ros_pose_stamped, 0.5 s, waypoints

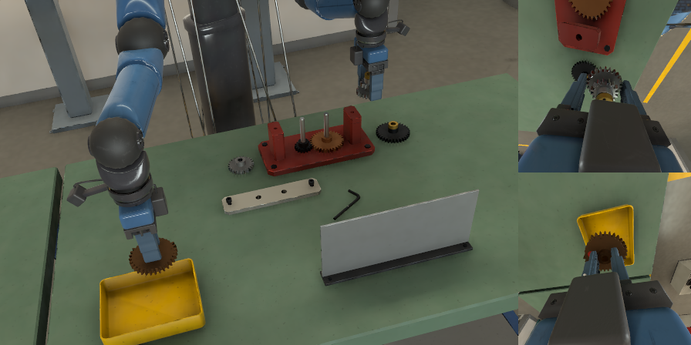R 601 -485 151, 0 0 -100, 95 -30 0, 25. L 377 174 117, 0 1 -100, -96 29 0, 63. Base. Camera 1275 -585 807, -70 34 -63, 50 86 -10
right_pose: {position: {x: 0.6012, y: -0.4851, z: 0.1506}, orientation: {x: -0.805, y: -0.593, z: -0.001, w: 0.002}}
right_gripper: {position: 0.0249}
left_pose: {position: {x: 0.3767, y: 0.1735, z: 0.1173}, orientation: {x: -0.596, y: 0.803, z: 0.003, w: 0.005}}
left_gripper: {position: 0.0633}
base: {forward: 0.0000, left: 0.0000, turn_left: 0.000}

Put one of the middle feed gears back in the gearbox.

right_pose: {position: {x: 0.6008, y: -0.4849, z: 0.1524}, orientation: {x: -0.805, y: -0.593, z: -0.001, w: 0.002}}
right_gripper: {position: 0.0154}
left_pose: {position: {x: 0.3851, y: 0.0361, z: 0.1264}, orientation: {x: -0.592, y: 0.806, z: -0.001, w: 0.003}}
left_gripper: {position: 0.0526}
base: {forward: 0.0000, left: -0.0001, turn_left: 0.000}
